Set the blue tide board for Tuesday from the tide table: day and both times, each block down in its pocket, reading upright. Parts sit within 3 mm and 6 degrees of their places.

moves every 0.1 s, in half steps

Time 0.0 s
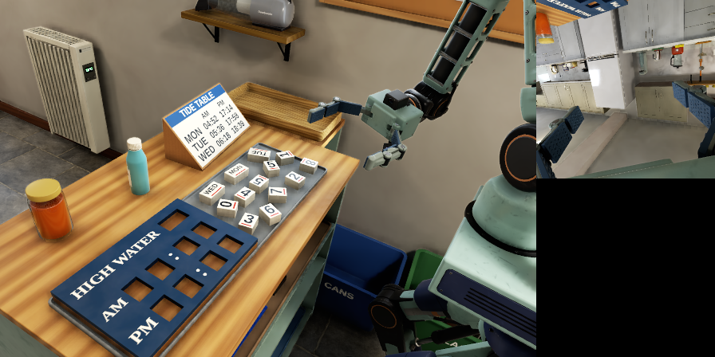C536 R539585401420507440560513421138e607496423

hold
R498500504502496496500
R496498511506488491500
R491496524515474484500
R485494539525458474500
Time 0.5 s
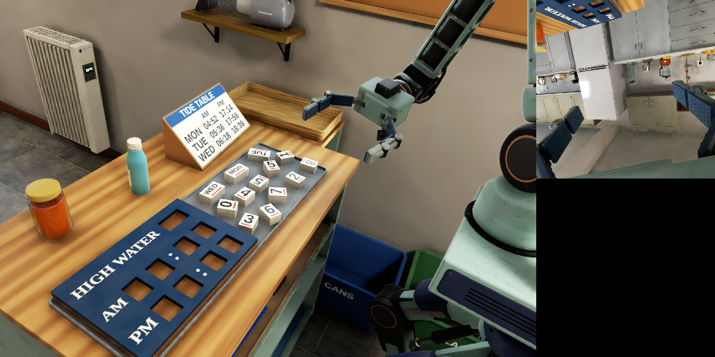C536 R538584404431519430572513432138e606494419

R479492548534446469500
R473490553543438467500
R469492556551436471500
R471492554556436478500
R471490552559434485500
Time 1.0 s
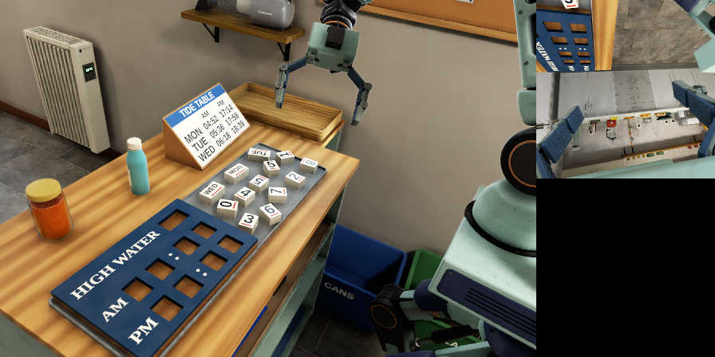C536 R531582419488566426599507490138e594494415

R473492548560436493500
R477494545560436503500
R480494543557434509500
R481494542556436518500
R483494543555434526500
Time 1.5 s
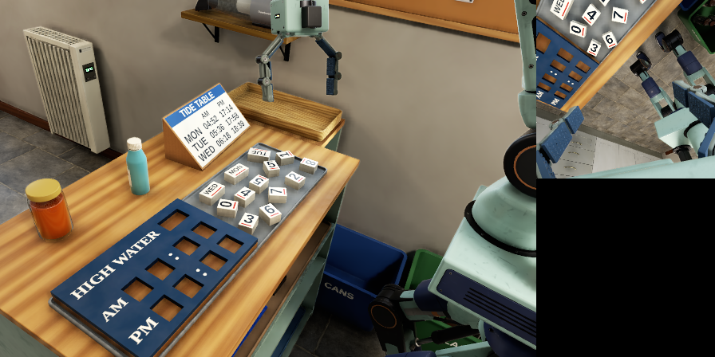C536 R525580431513595473586502551138e587493407

R487496542550436533500
R490496543546436538500
R493498540538444537500
R497498535528452534500
R496500525518466527500
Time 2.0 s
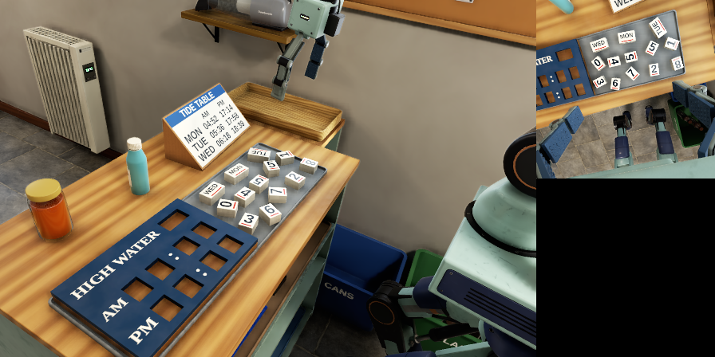C536 R522579442485599508548500588138e602485391

R499500516509478518500
R500500507504490509500
hold
hold
R500500500500500500500
B500502500
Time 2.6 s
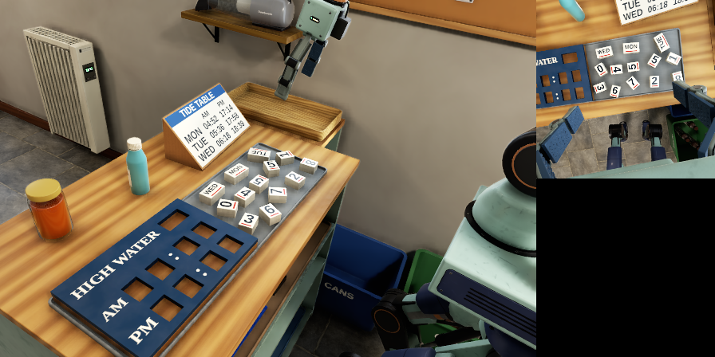C536 R522579444478597510542500591138e605483388

B500508500
B500515500
B500522500
B499527500
B499531499
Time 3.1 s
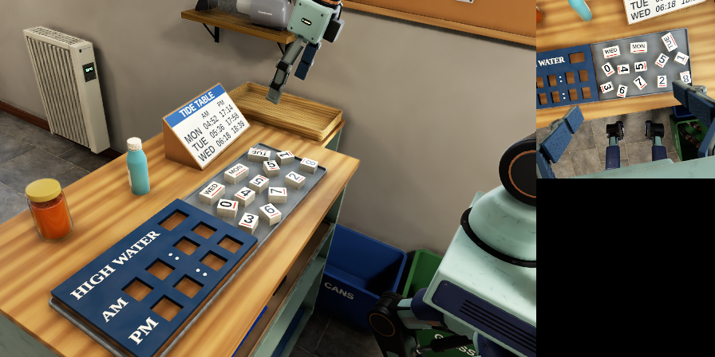C536 R517579437478597510542500591138e600483381

B500533499
B500532500
B500530500
B499526500
B500519500
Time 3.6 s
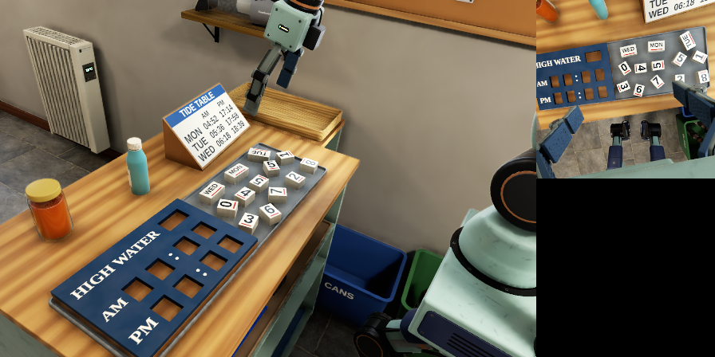C536 R507579423478597510542500591138e590483368

B500512500
B500506500
hold
hold
hold
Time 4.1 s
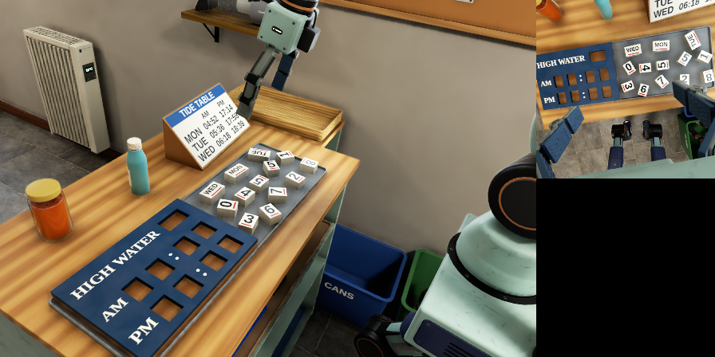C536 R505579420478597510542500591138e588483365

hold
hold
R500506500
R500516500e500516500
R500528500e502530499
R500536500e502540499
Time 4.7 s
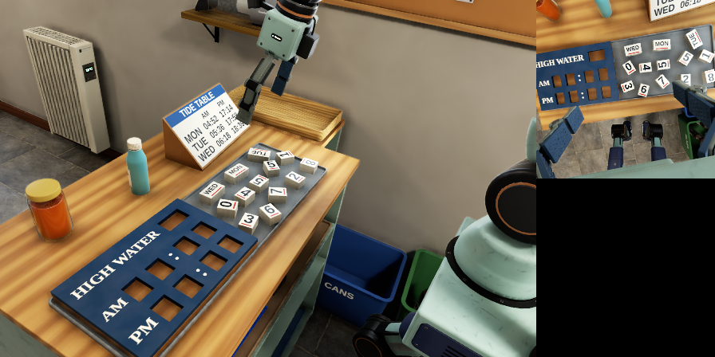C536 R505583420478597510542500591138e588487365

R500544500e498542501
R500552500e497544502
R500552500e497544502
R500544500e500542500
R500542500e500542500
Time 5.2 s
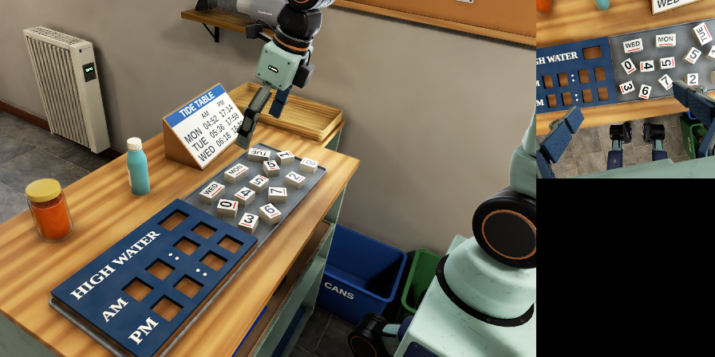C536 R505596420478597510542500591138e588498365

R500538500e502540499
R500540500e500540500
R500536500e500540500
R500538500e500540500
R500540500e500540500
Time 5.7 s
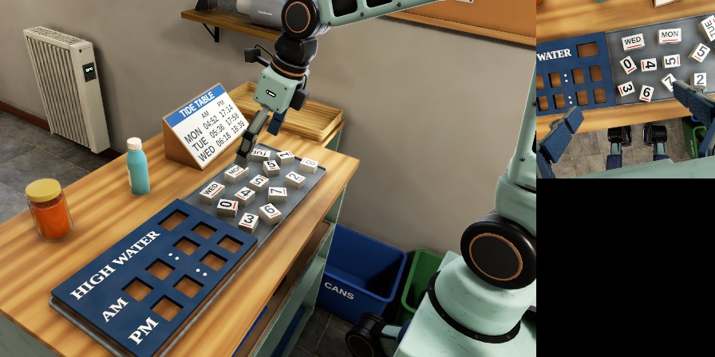C536 R505606420478597510542500591138e588509365

R500540500e500540500
R500540500e500540500
R500540500e500540500
R500540500e500540500
R500538500e500540500
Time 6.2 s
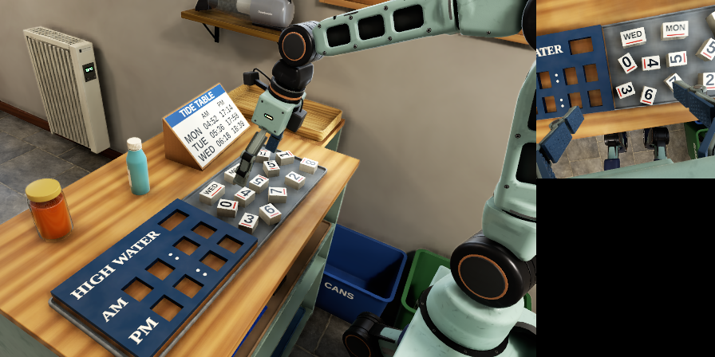C536 R505617420478597510542500591138e588520365

R500536500e500540500
R500530500e502540499
R500520500e502532496
R500508500
hold
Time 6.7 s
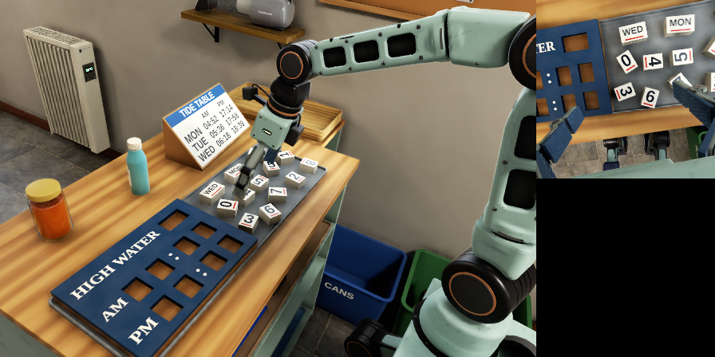C536 R505624420478597510542500591138e588529365

hold
hold
hold
R501502514500498500500
R501504532501496502460
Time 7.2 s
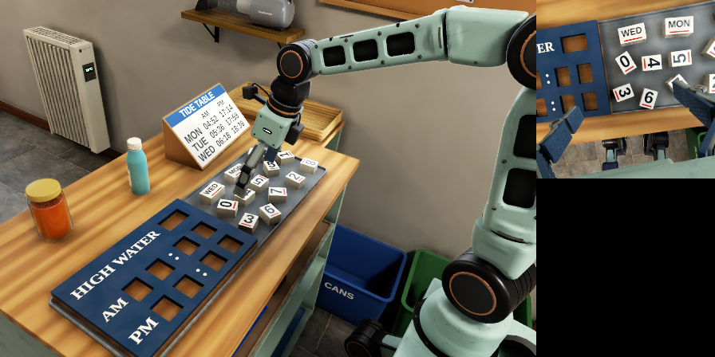C536 R505624422478597510541500591138e588529365

R505510559501494504460
R504514582501492504460
R506522608502490506460
R506526621503490508460
R508528627503490508460
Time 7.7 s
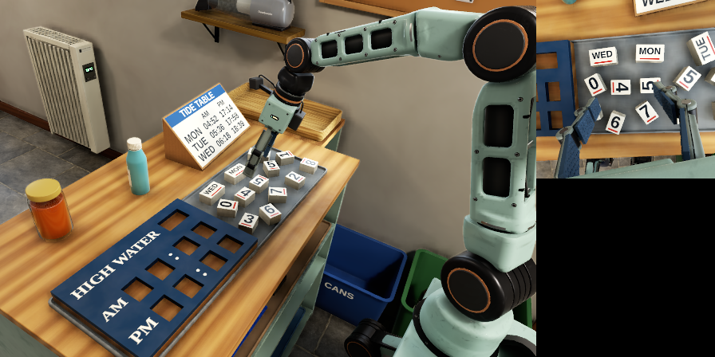C536 R507629448472596509533501594082e583533379

R508528627503488508460
R509528624503488508500
R507528622503488508500
R507528618505490506500
R506528608505490506500
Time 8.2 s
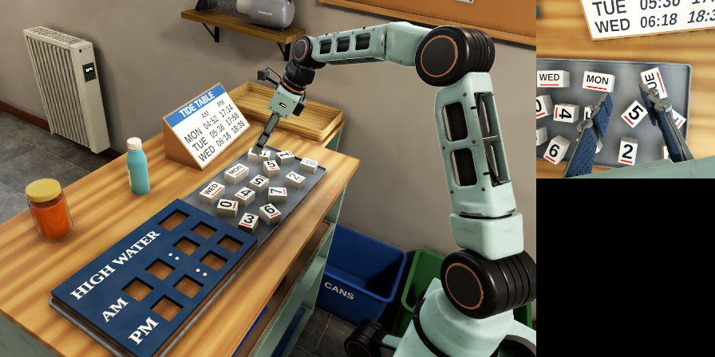C536 R509637482466594507522501598050e579546404

R505524586503492508500
R504524565502494506500
R501522537
R501520514
R500510503
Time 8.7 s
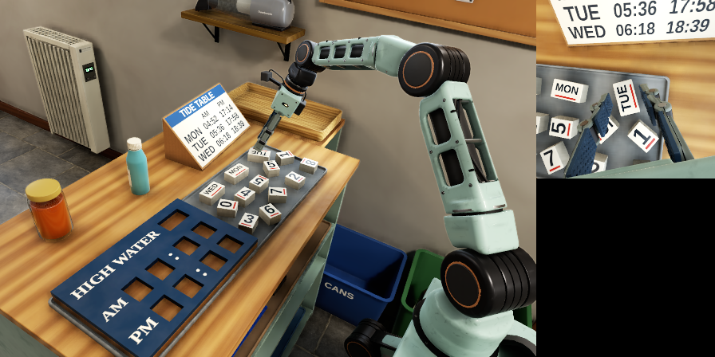C536 R510643494463593506518501598050e579556416

hold
hold
hold
R499510498
R498518497500498500500
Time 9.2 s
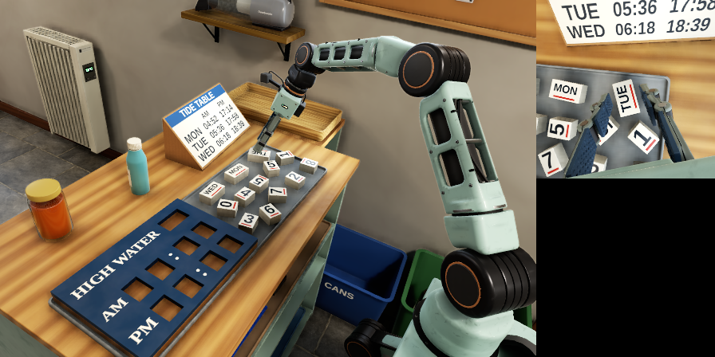C536 R510644494463593507518500598050e579556416

R498526497
R499528498
R499526498
R499518498500500500483
R500510500
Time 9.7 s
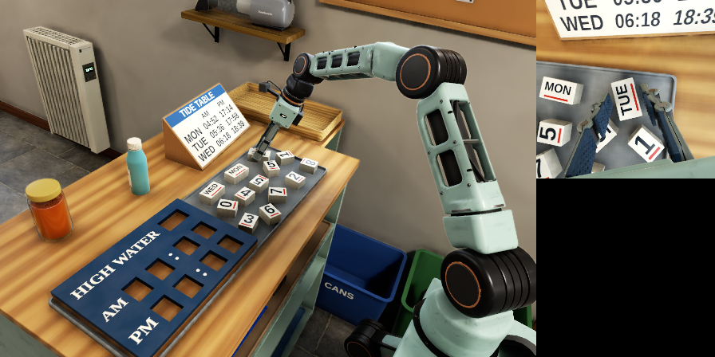C536 R509650493463593506517500599050e578558417

hold
hold
hold
hold
hold
hold
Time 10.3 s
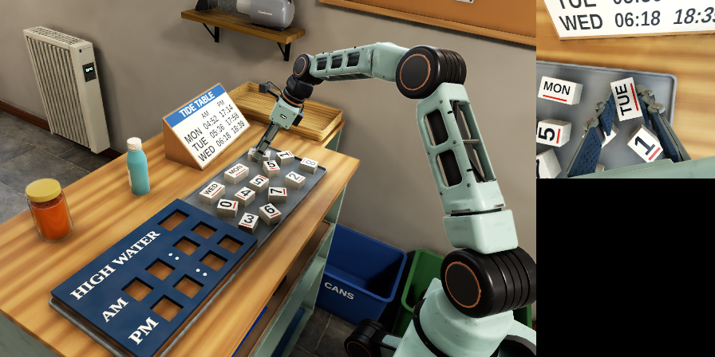C536 R509651493463593506517500599037e578558417

R500496500500500500495
R500484500
R499470498500502500500
R494452489500506500500
R486438478500514500500
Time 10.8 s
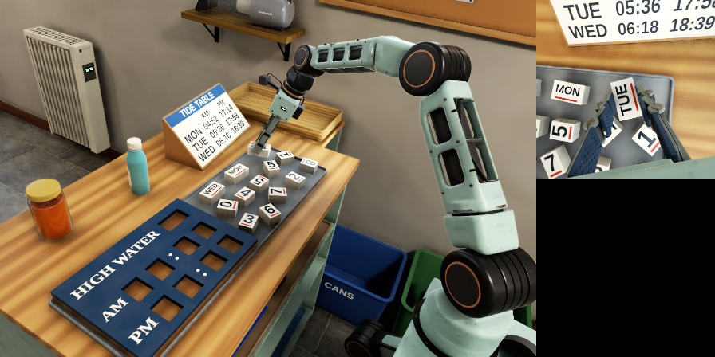C536 R508643492463592508521500598037e579555415

R472444453500532500500
R457458430500548500500
R445472411502560499500
R441480402499568498500
R437488397499572498500
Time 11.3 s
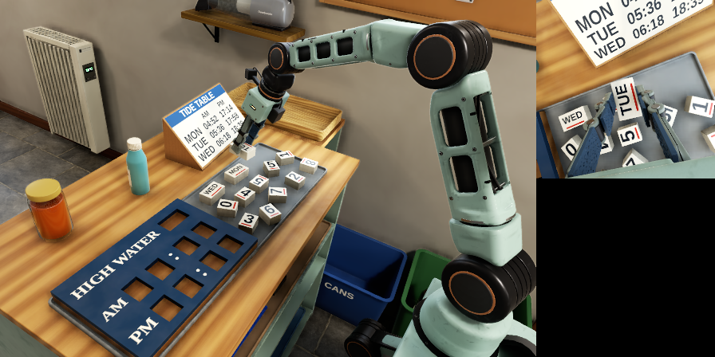C536 R495633470472592525566500575037e571542392

R437492397500572500500
R434496397498572501500
R434498397498572501500
R436500398500572500500
R436502398500572500500
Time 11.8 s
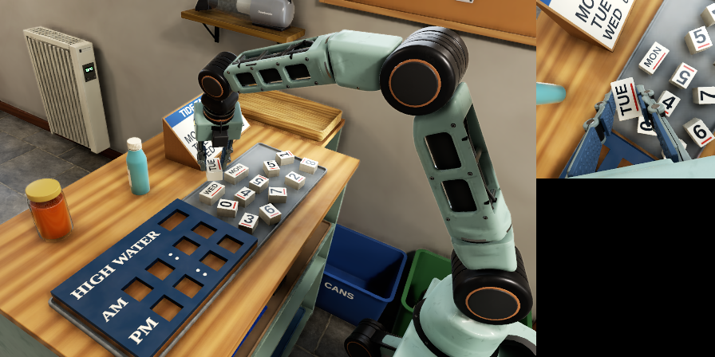C536 R478632443494592538599499517037e555542371

R436504398498572501500e424544460
R437506400498572501500e420556468
R442510406500568500500
R449516416500560500500
R463526438500546503500
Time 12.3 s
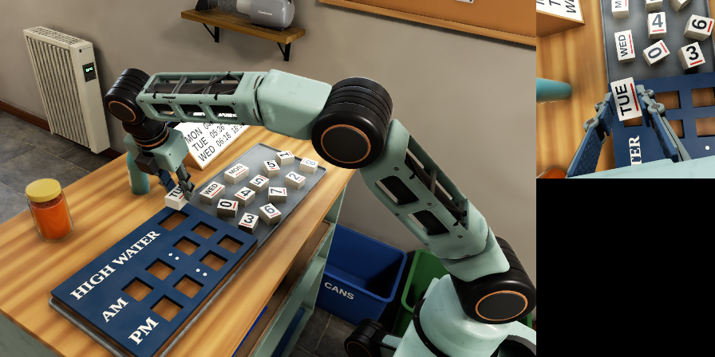C536 R463635418517592535590499457037e533558362

R475532461500530503500
R487532480498516501500
R496528495
R500516500
hold
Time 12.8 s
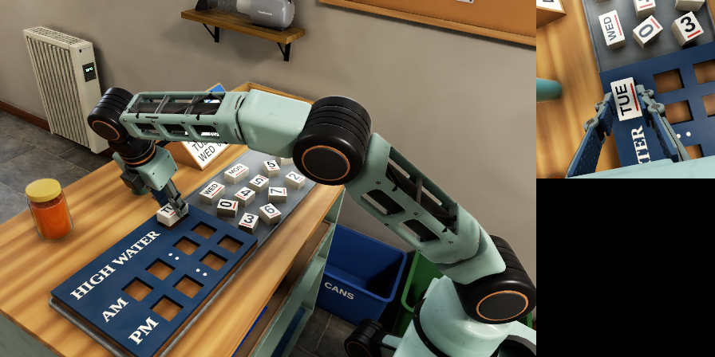C536 R460642414520592533585500448037e528564361

R500500500
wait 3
R500502497
R501504494
R501506494
R502506499
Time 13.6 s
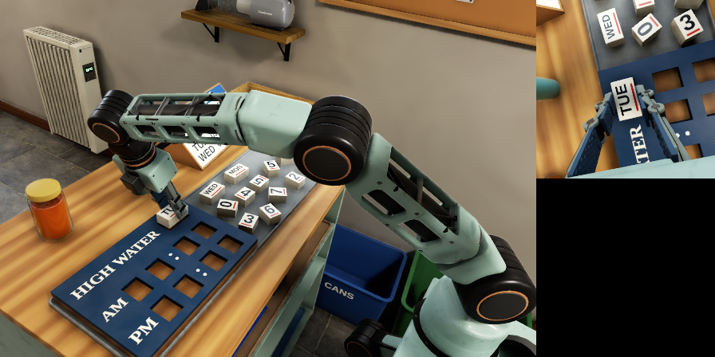C536 R460642414520592533586500448037e528564361

R501508502
R501508502
R501514502
R500518500
R500514500
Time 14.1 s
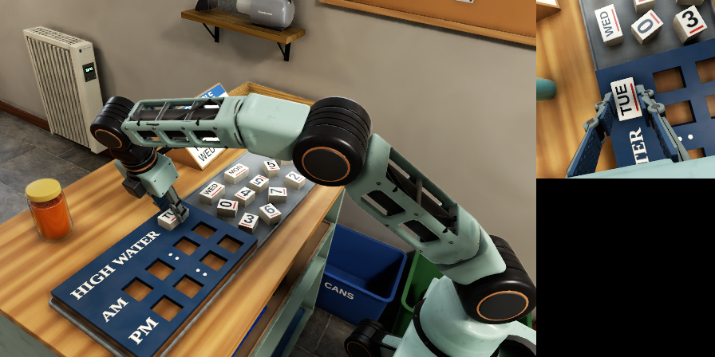C536 R461646414520592533586500448037e527565361

hold
R500504500
hold
R500504500500500500510
R500504500500500500506
hold
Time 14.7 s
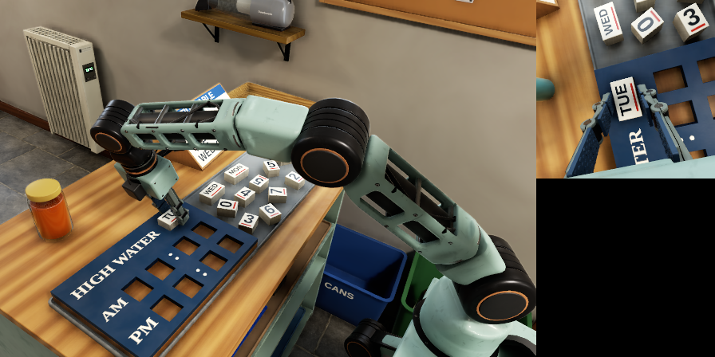C536 R461646414520592533586500448043e527565361

hold
R500498500
R500486500
R503472500500496500500
R508460504502484499500
R516456508502468499500
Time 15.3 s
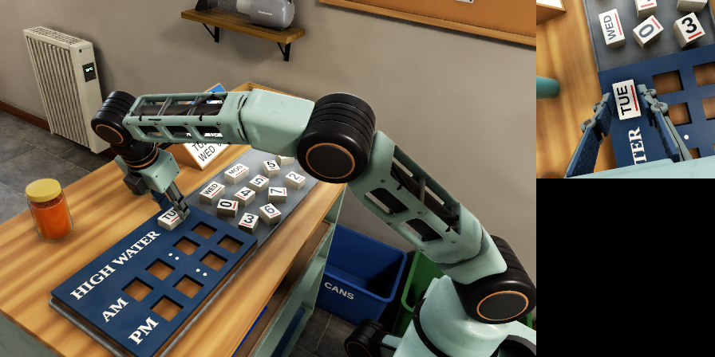C536 R461641414519592534588500453043e529562360

R527464512503446500500
R536478518504428499500
R543490520504418499500
R547496525504412499500
R549500525506410501500
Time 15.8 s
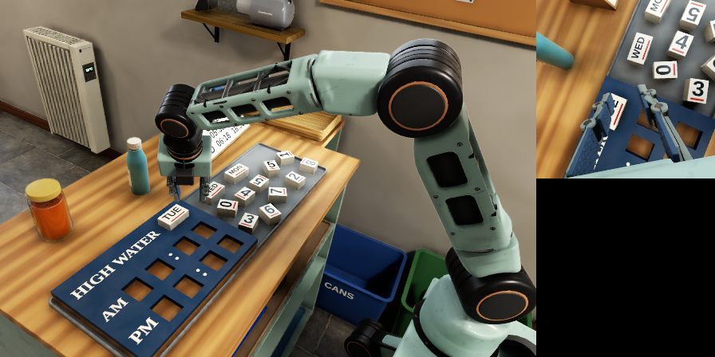C536 R471636420492591541598500518043e552541359

R548502524504412502500
R544504522503420500500
R538504521503430500500
R536506521501434502500
R533506520501438502500
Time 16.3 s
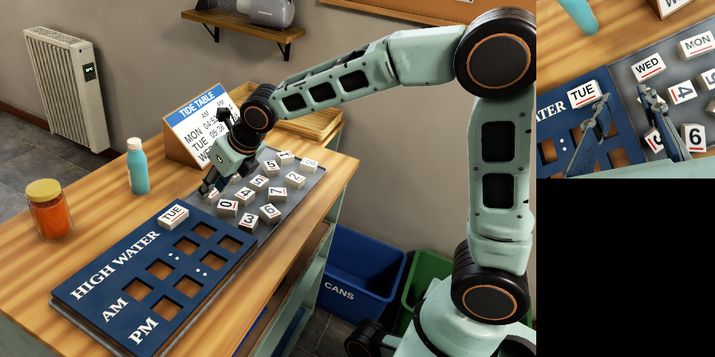C536 R483637425464589528561500579043e574532367

R531506521501442502500
R530508520501444502500
R527512519501448502500
R521516514501460502500
R512520509501476502500
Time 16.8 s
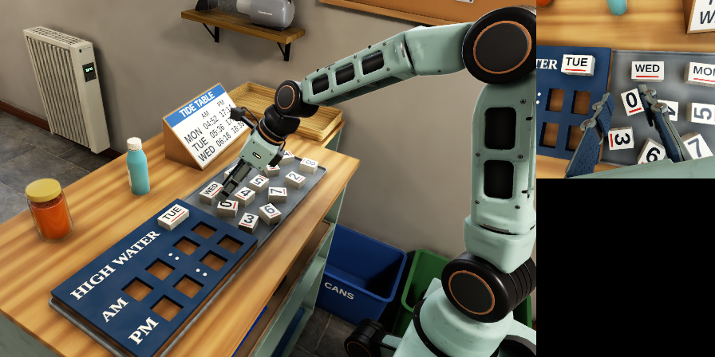C536 R490640430453588508518500598043e581532377

R505518504
R501512502
hold
R500500500
hold
R502502499
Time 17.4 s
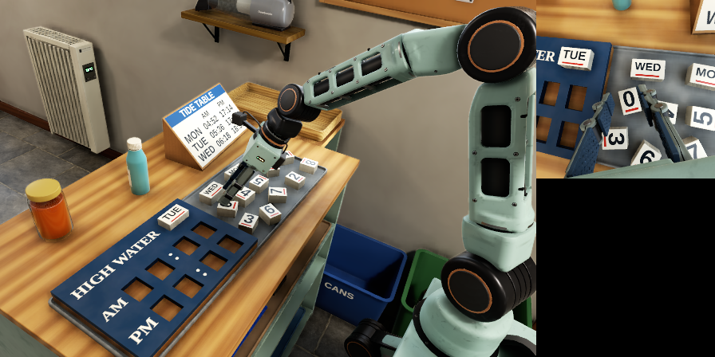C536 R491642430453588507514500599043e581533379

R504506502
R505512504500498500500
R504518502
R503520500
R500524500
